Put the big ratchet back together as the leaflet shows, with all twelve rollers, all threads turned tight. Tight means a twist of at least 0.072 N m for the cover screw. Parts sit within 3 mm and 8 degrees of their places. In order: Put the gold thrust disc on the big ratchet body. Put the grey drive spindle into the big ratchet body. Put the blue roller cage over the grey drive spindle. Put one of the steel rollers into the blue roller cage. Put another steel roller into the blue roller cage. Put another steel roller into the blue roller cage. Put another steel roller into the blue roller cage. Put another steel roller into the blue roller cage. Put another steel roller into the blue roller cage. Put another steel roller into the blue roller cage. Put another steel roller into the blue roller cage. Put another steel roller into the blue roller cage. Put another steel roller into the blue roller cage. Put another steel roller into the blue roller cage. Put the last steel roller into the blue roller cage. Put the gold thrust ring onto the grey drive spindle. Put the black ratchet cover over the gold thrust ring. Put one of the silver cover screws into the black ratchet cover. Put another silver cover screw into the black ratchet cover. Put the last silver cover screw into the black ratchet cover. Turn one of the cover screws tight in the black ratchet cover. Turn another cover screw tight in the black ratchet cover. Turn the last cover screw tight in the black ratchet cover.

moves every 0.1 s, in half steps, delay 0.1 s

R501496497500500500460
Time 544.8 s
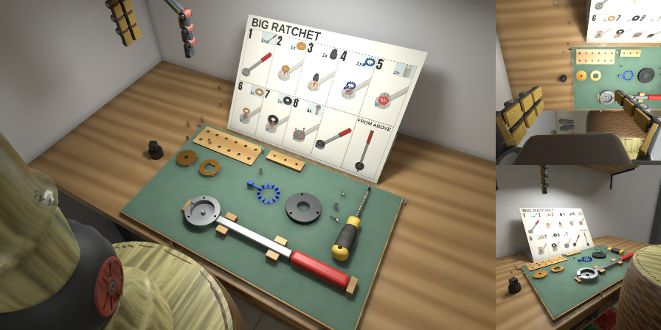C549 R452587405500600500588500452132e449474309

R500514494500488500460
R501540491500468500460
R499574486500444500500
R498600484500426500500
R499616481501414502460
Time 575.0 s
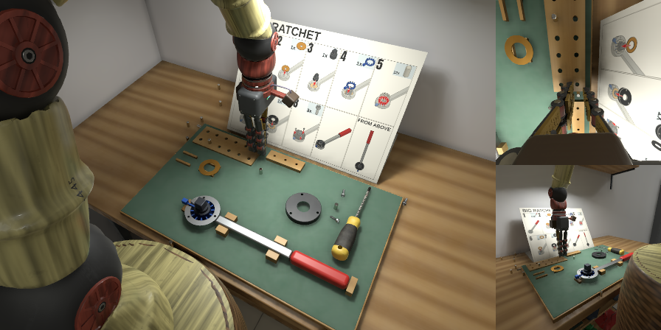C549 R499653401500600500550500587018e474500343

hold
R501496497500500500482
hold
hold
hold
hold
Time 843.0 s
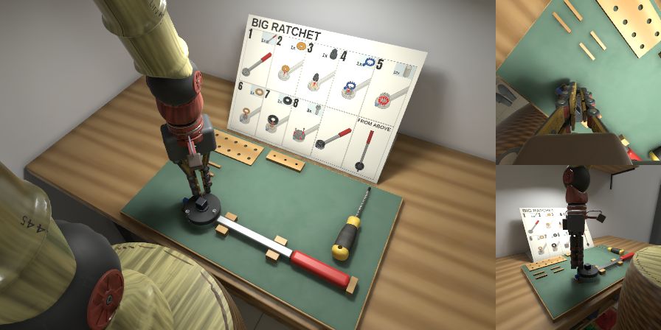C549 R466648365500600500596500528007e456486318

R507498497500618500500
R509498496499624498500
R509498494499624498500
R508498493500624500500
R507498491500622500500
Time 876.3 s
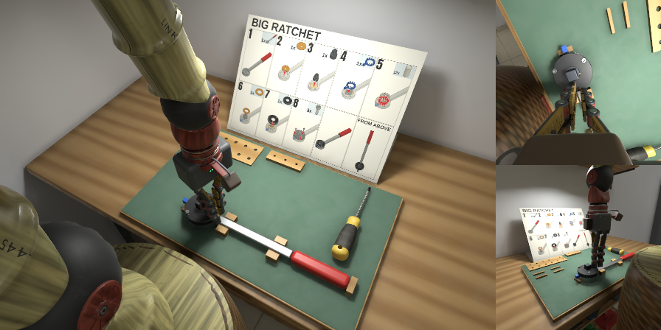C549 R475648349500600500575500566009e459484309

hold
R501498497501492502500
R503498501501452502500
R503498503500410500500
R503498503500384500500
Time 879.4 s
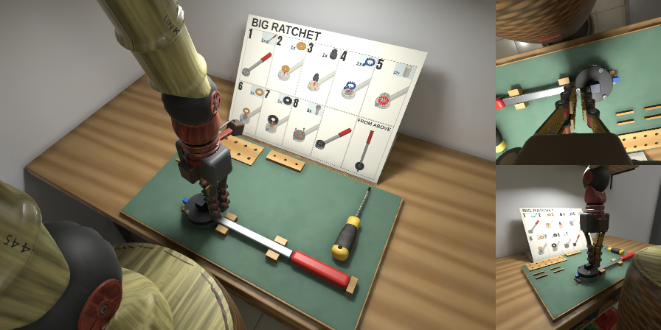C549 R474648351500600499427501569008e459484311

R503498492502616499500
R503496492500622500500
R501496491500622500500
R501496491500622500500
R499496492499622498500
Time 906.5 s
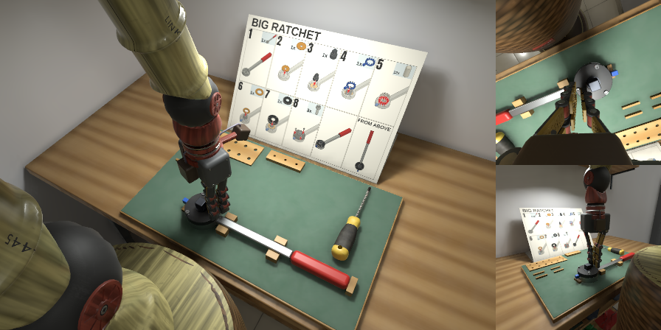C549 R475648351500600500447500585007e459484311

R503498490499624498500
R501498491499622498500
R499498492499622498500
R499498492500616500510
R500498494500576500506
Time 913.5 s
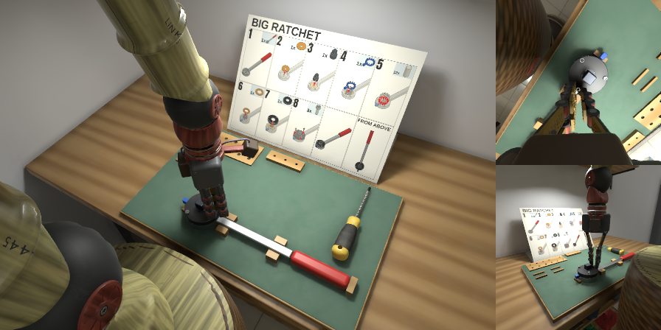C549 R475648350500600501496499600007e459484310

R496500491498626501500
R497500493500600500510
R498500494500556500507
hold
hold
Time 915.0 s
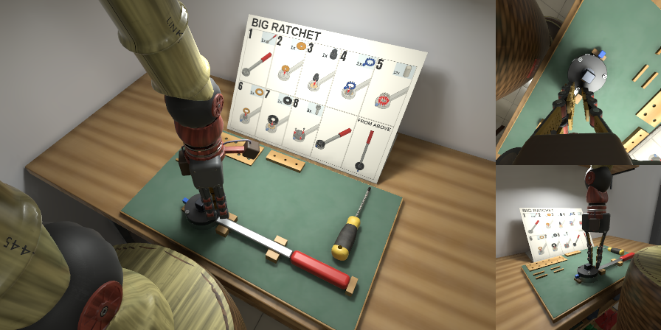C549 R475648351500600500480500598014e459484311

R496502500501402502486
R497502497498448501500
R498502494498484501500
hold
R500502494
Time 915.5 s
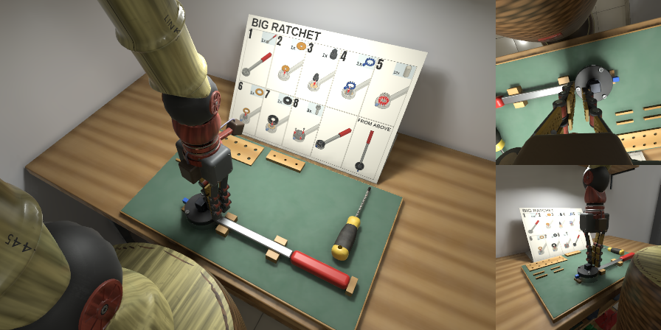C549 R474648352500600500424500565012e459484311

hold
hold
hold
hold
hold
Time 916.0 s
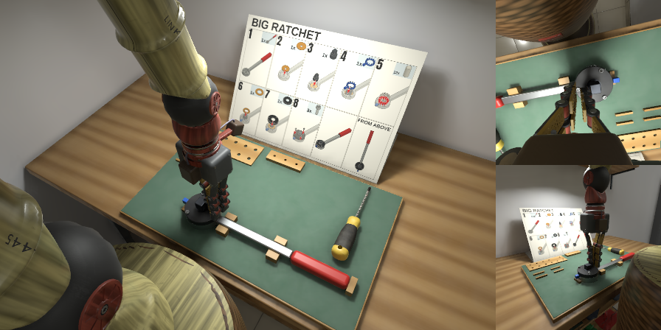C549 R474648352500600500424500565007e459484311

R500500496500526500500
R502500493500572500500
R503500490500610500500
R503500490500624500500
R502500488500626500500
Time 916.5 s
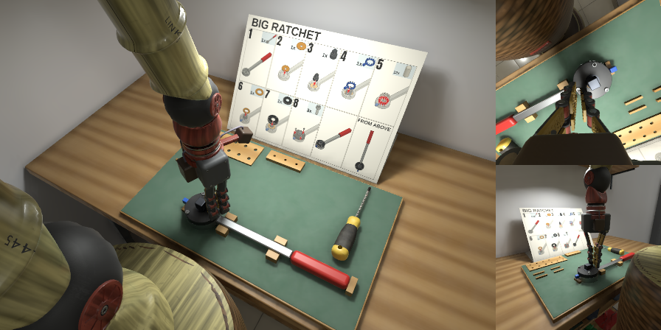C549 R475648351500600500456500590007e459484311

R500500489500626500500
R498500490498626501500
R498500490498624501500
R497500493498600501510
R498500494498556501507
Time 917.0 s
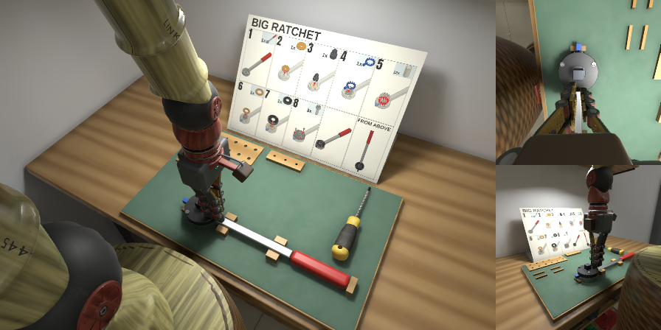C549 R475649349500600501557500582007e459484310

R500500496
hold
hold
hold
R501500497500476500500
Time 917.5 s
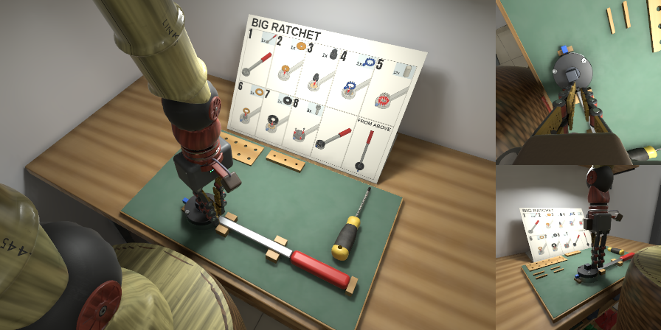C549 R475648349500600500575500566014e459484310

R503502501500430500500
R503502503500392500500
R502502506500378500500
R500502504500376500500
R497502503500376500500
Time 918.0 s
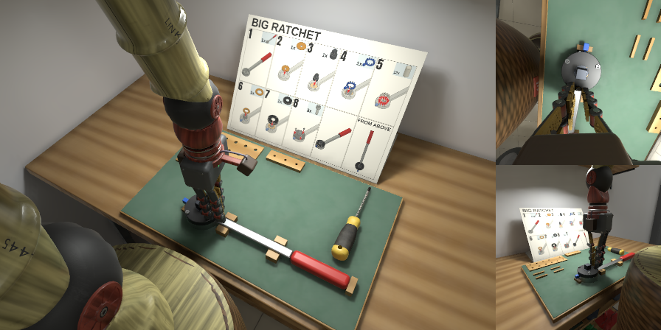C549 R475648350500600500523500597014e459484310

R496502501499376503500
R494502502499378503500
R496502500500402500500
R497502497500448500500
hold
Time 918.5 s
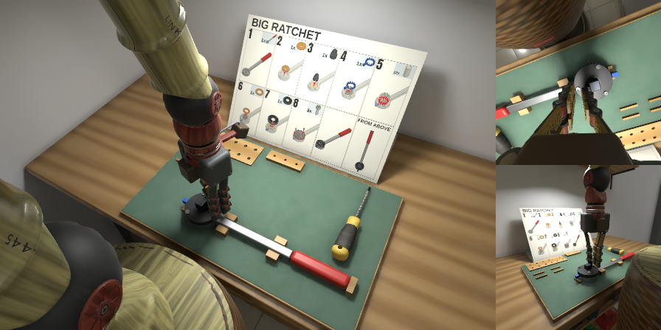C549 R475648352500600500429500571014e459484311

hold
hold
R500502494498500501486
hold
hold
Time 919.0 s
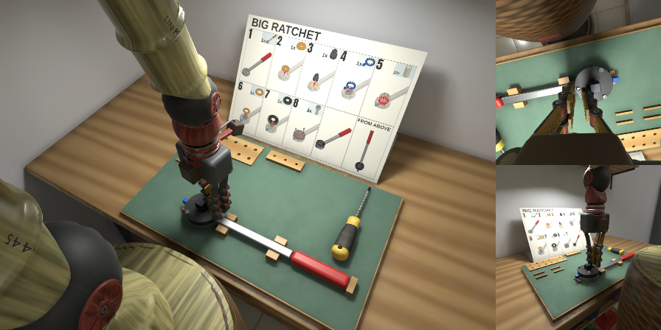C549 R475648352500600500424500565014e459484311

hold
hold
hold
R500502496500502500500
hold
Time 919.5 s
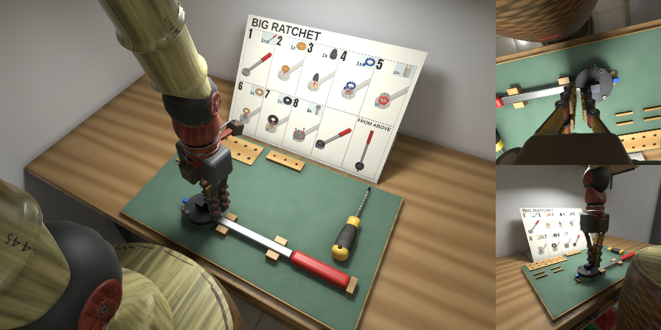C549 R475648351500600500424500565008e459484311

hold
hold
R500502496500526500500
R502502493500572500500
R503502490500608500500
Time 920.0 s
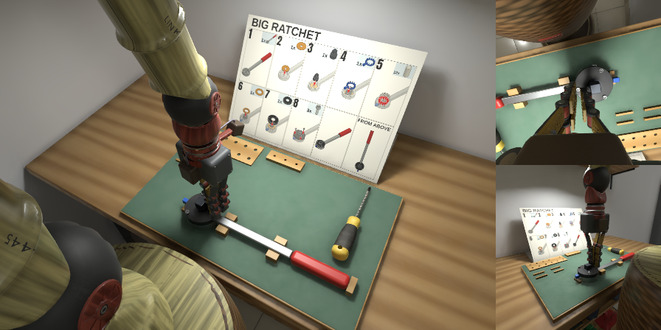C549 R475648351500600500427500569007e459484311

R502502488500624500500
R502502488499626498500
R500502489497626499500
R498500490498626501500
R498500490500626500500
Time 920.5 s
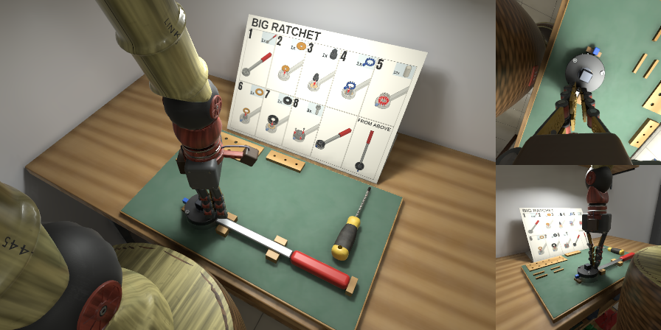C549 R475648350500600500518500598007e459484310

R497500493500600500510
R500500494498554501507
hold
hold
R500502496500502500500
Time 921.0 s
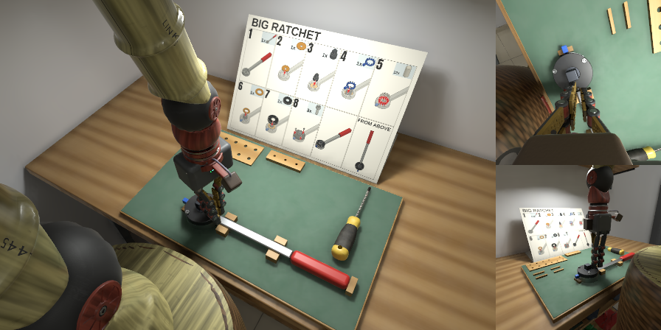C549 R475648349500600500574500567009e459484310

hold
R501502497500476500500
R504502500500432500500
R503502503500394500500
R501502504500380500500
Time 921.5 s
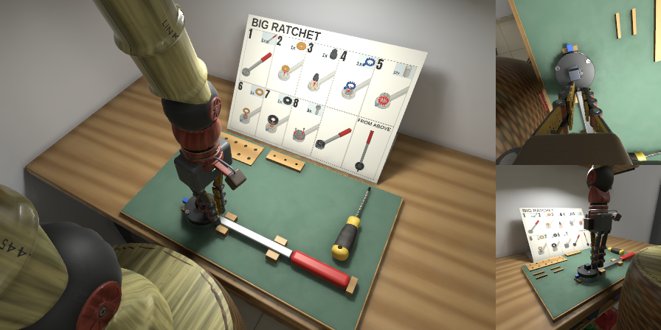C549 R475648349500600500560500580014e459484310

R500502504500378500500
R499502503500378500500
R496504501500376500500
R494504502500376500500
R496504500500402500486
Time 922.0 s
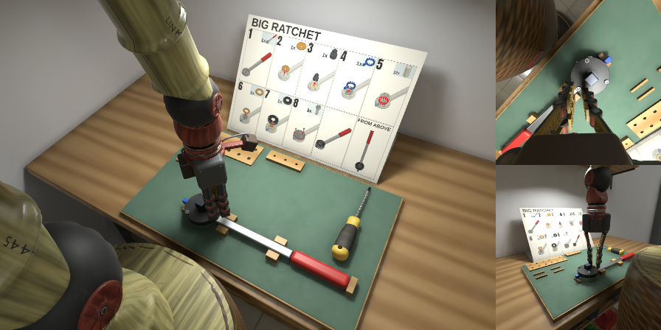C549 R475648351500600500460500592014e459484311

R497504497498448501500
R498502494498484501500
hold
R499502492500500500500
hold
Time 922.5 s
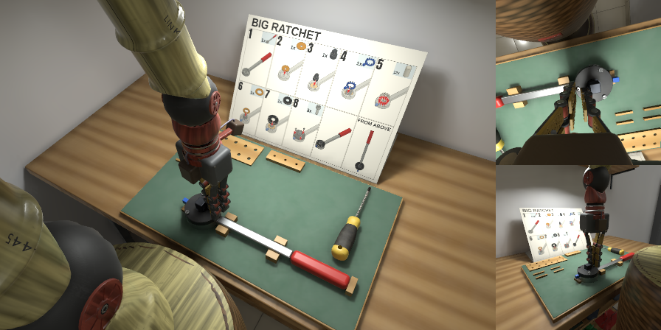C549 R475648352500600500424500565009e459484311

hold
hold
hold
hold
R500502494498526501500
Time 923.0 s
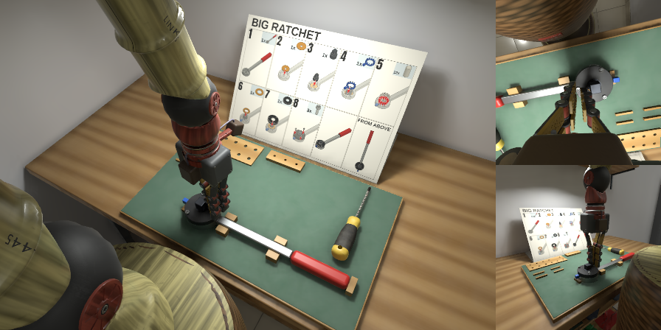C549 R475648352501600500424500565008e459484311

R501502491498572501500
R503502490500610500500
R502502488500624500500
R500502489500626500500
R500502489498626501500
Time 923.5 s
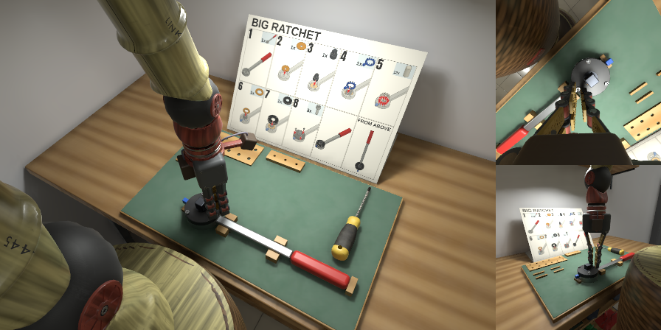C549 R475648351500600500476500597008e459484310

R498502490498626501500
R496500491498626501500
R497500493498600501510
R498500494500556500506
hold
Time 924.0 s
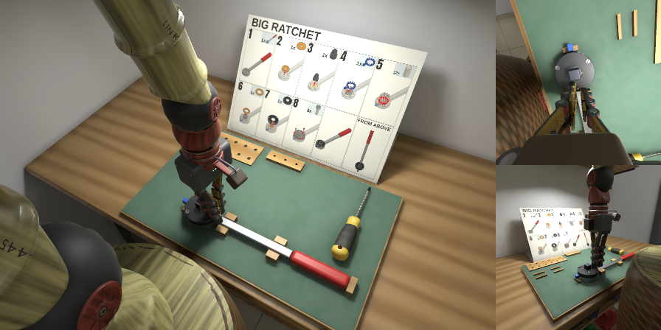C549 R475648349500600500569500572008e459484310

hold
hold
hold
hold
hold
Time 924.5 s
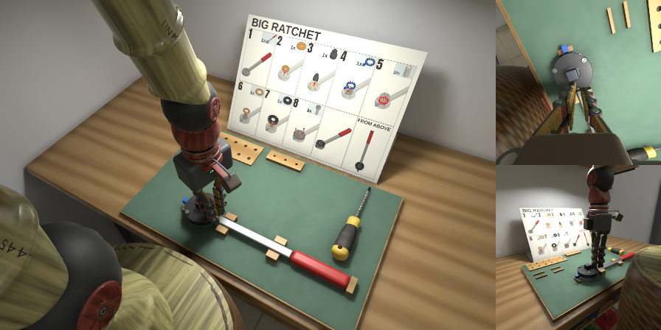C549 R475648349500600500574500567013e459484309

R502502499498476501500
R503502501500432500500
R501502504500394500500
R500502504500380500500
R500502504500376500500
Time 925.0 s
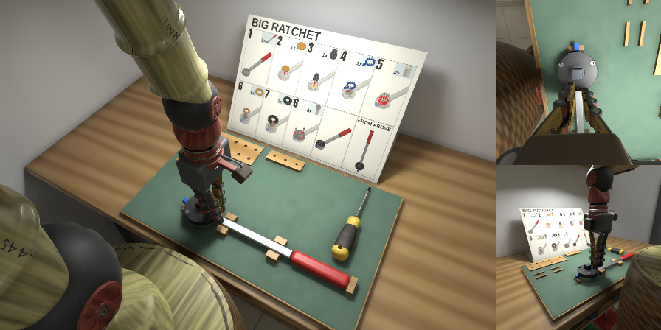C549 R475648349500600500543500590014e459484310

R499504503500376500500
R496504501498376501500
R494504500498378501500
R495504498499402503487
R496504495501446502500
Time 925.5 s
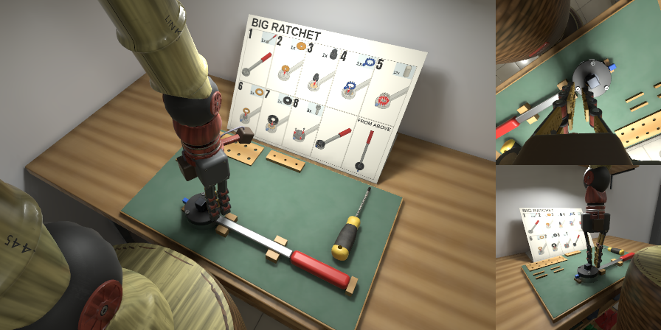C549 R475648351500600500442500581014e459484311

hold
hold
hold
R500502494
hold
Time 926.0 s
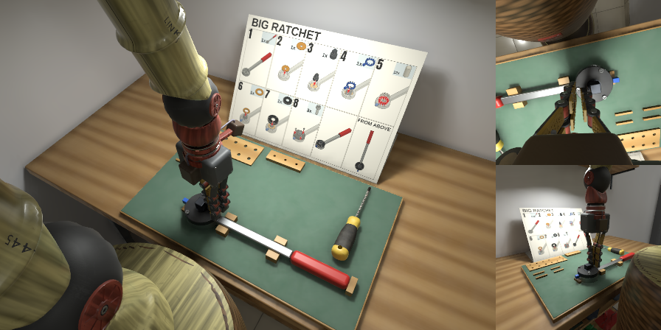C549 R475648351500600501424499565008e459484311

hold
hold
hold
R500502494498526501500
R502502493498572501500
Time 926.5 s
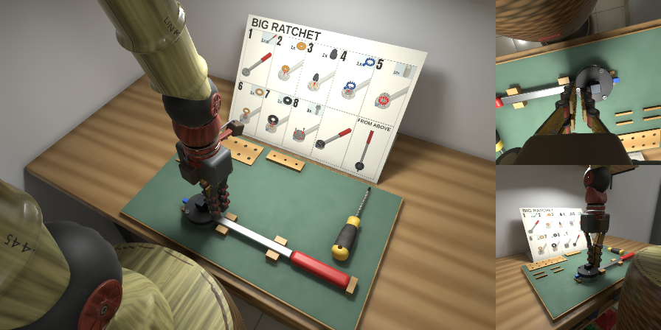C549 R474649351500600501424500565007e459484311

R503502490498610501500
R502502488497624499500
R500502489497626499500
R500502489498626501500
R498502490500626500500
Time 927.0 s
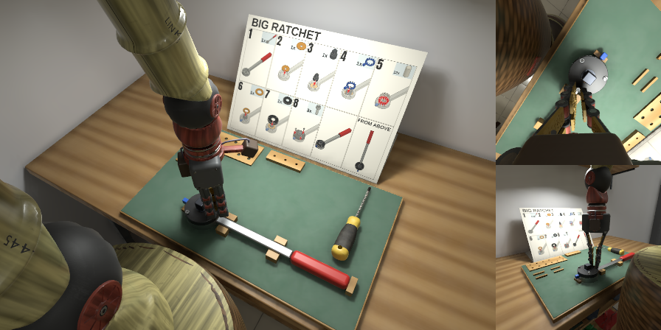C549 R475648350500600500496500600007e459484311

R498502490500626500500
R499500492497602499510
R500500494498556501506
R500500496500520500500
hold
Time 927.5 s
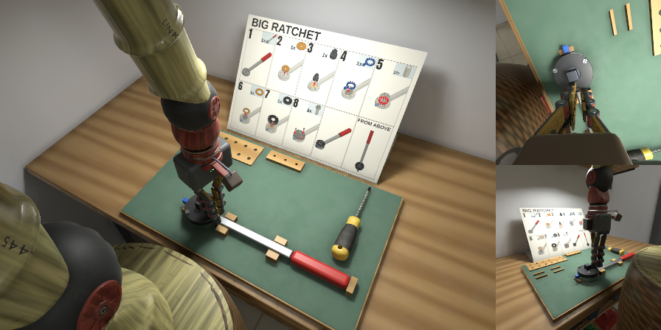C549 R474648349500600500573500568007e459484310

hold
hold
R501502497498480501500
R504502499498444501500
R503502501500414500500
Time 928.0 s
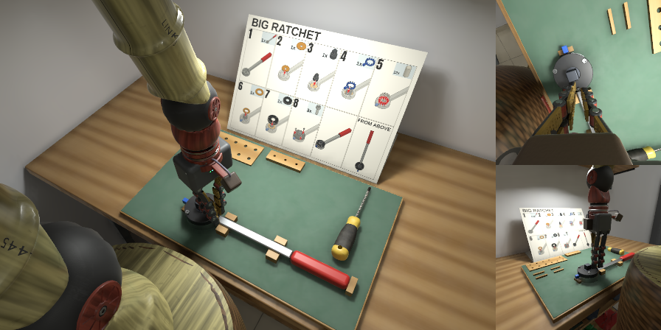C549 R474648349500600500572500570013e459484310

R501502504500402500500
R499502503500400500500
R499502503500400500500
R497504503501400502500
R496504501500398500500
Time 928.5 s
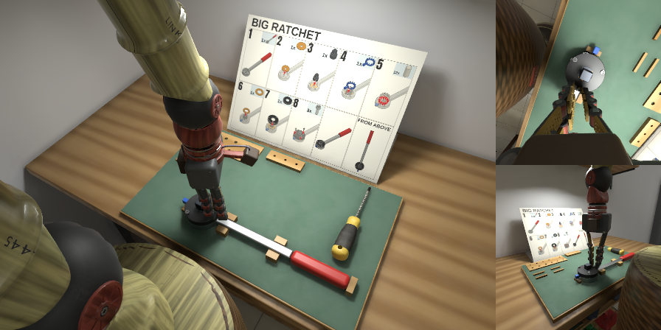C549 R475648350500600500500500600013e459484310

R497504499498420501500
R497502497500456500500
hold
hold
hold
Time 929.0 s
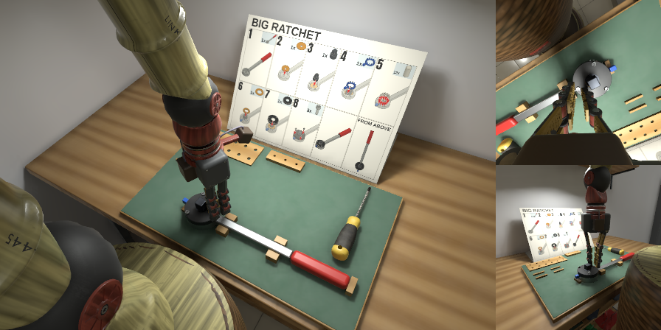C549 R475648351500600500448500585013e459484311

R498504494
R497504493498502501493
R497504493498502501493
R497504493498502501493
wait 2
R497504493498500501488
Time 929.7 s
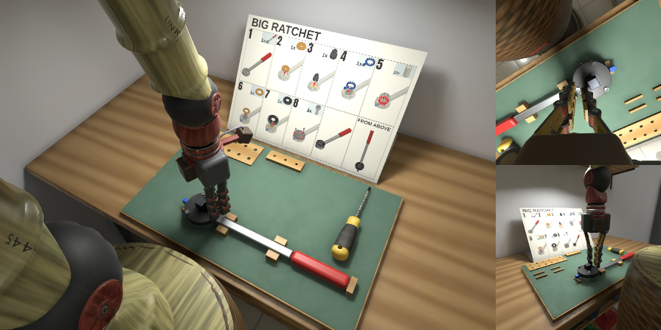C549 R475648351500600500448500585010e459484311

hold
hold
hold
hold
R500502494500508500500
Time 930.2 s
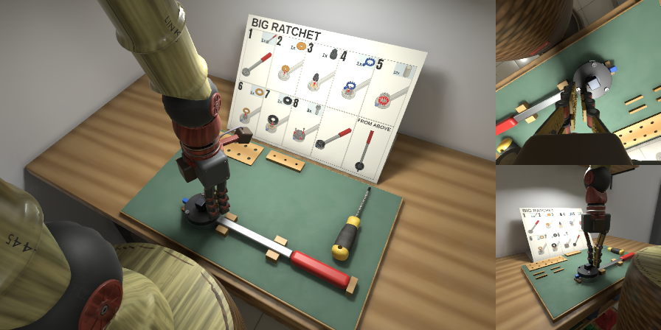C549 R475648351500600500447500585007e459484311

R499502492500542500500
R501502491500580500500
R500502489498602501500
R500502489498606501500
R500502489498608501500
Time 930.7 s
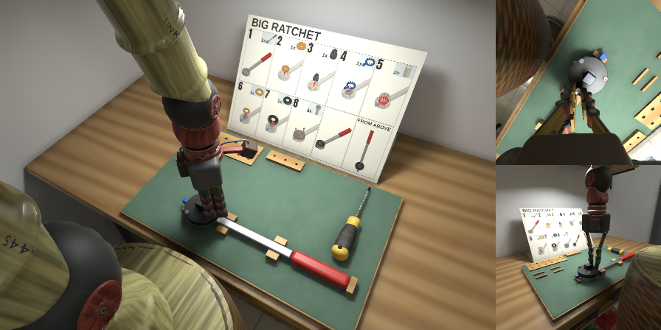C549 R475648350500600500496500600008e459484311

R500502489500602500510
R501502491500568500506
R501502491497530499500
hold
hold
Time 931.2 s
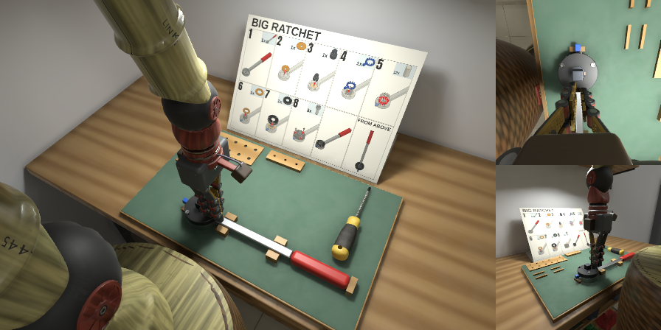C549 R475648350500600500550500587008e459484310

R502502495500502500500
R503504497500496500500
R502504499500462500500
R503504501500424500500
R503504501500402500500
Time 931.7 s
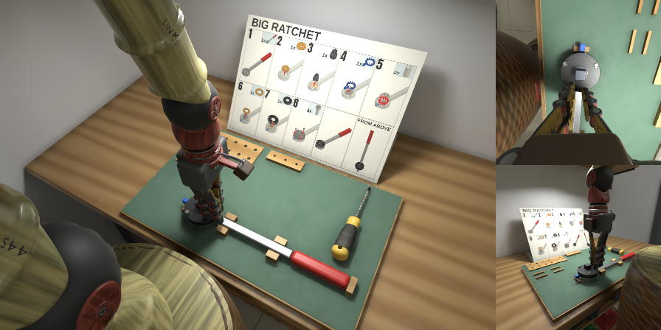C549 R475648349500600500535500594014e459484310

R501504502500396500500
R499504503500396500500
R496504501500402500493
R497504499500436500487
R499504496500472500500
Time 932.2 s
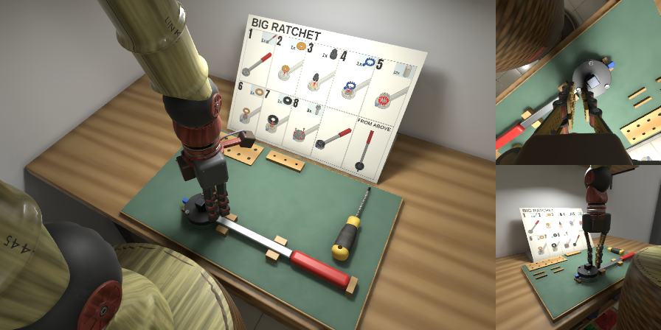C549 R475648351500600500453500588013e459484311

hold
hold
hold
hold
hold
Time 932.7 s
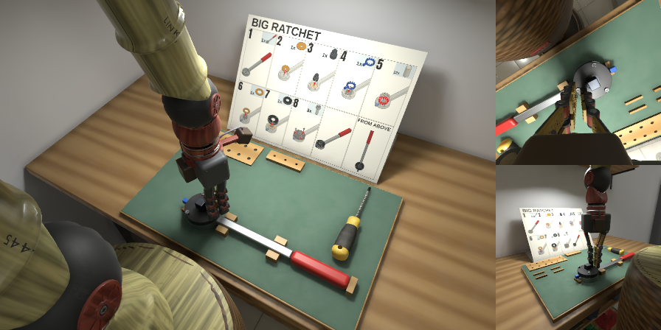C549 R475648351500600500447500585008e459484311

R500502494500508500500
R500502494500540500500
R501502491500574500500
R501502491498594501500
R503502490498600501500
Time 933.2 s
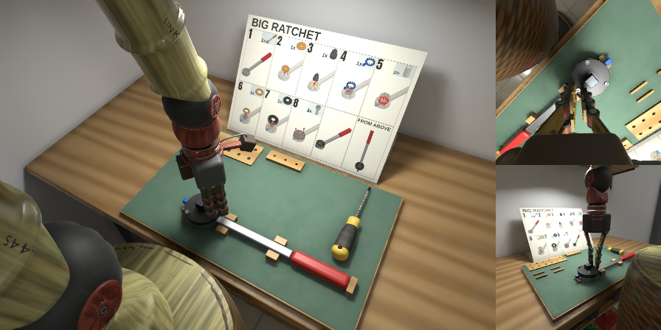C549 R475648350500600501476499597007e459484311

R503502490497602499500
R500502489499596498500
R501502491499564498500
hold
hold
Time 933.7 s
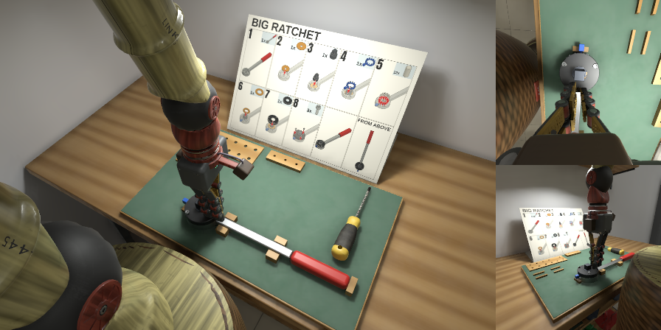C549 R475648350500600501544499590007e459484310

hold
R500502494500502500510
R500502494500502500509
hold
R500502494498502501500
hold
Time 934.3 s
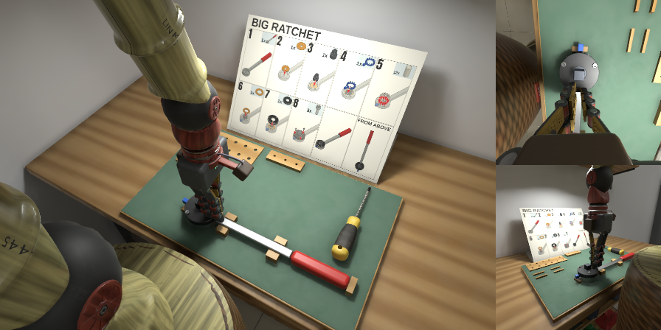C549 R475648349500600501544499590010e459484310

hold
R499494498
R497474497
R490462497500484500500
R482464498502452499500
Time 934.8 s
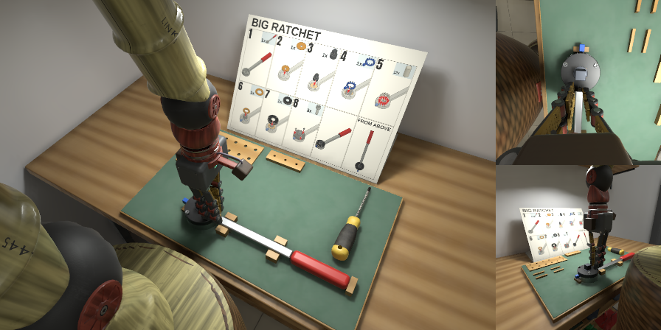C549 R474647349500600500544500590016e458483308

R474476495500424500500
R471480498500410500500
R468480500499406503500
R465482499499406503500
R467482498501406502500
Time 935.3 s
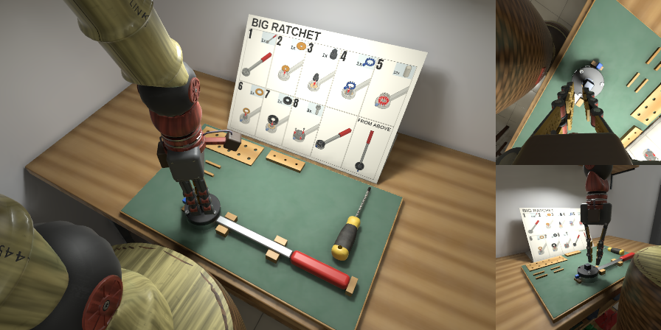C549 R468641349501600500485500599016e454480301

R468484495501406502500
R471492497501412502500
R471506497501424502500
R478524498501446502500
R488540496501472502500
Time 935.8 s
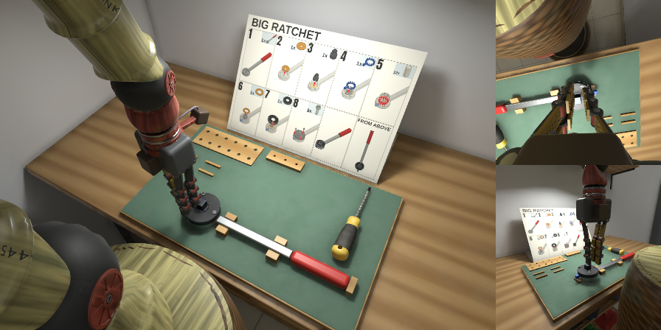C549 R459639349501600500420500560016e451479299

R497540497
R500522496
hold
hold
hold
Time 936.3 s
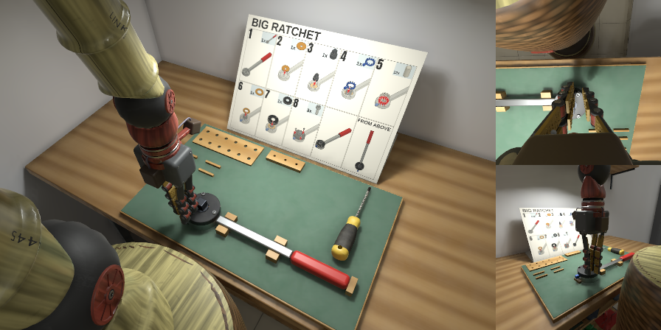C549 R458646349500600500413500550016e451482306

hold
hold
hold
R502498499
R504500500
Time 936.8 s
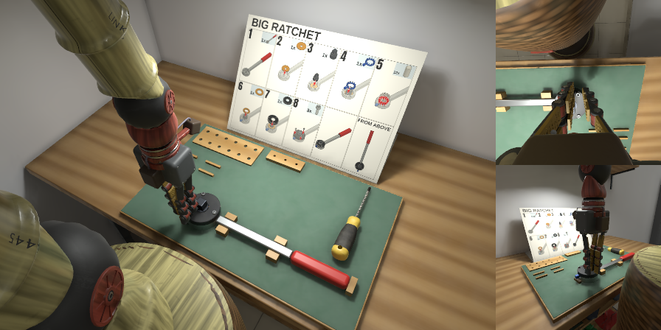C549 R458646349500600500414500550016e451482306

R504502500
R501504497
R500506496
R500506496500500500484
R501504497
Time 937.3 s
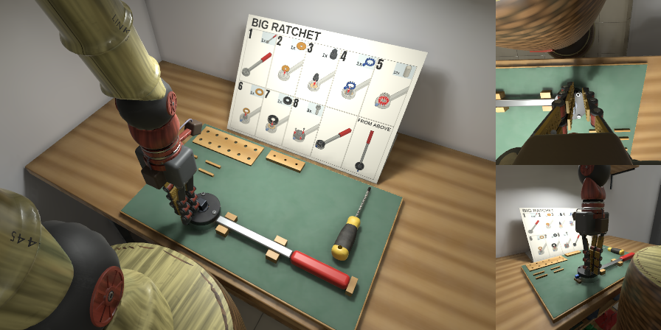C549 R458647349500600500414500550016e452483308

hold
hold
hold
hold
hold
